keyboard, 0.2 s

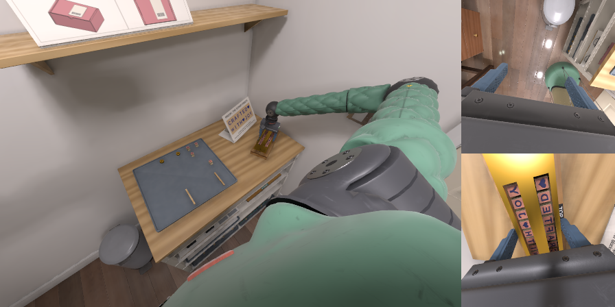R 240 720 755, 0 100 0, -88 0 48, 82. L -685 499 -29, 0 100 0, 78 0 62, 110. Base. Head -38 49. Camera 783, 0 76 65, 100 0 0

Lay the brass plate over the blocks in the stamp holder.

R> f4 x12
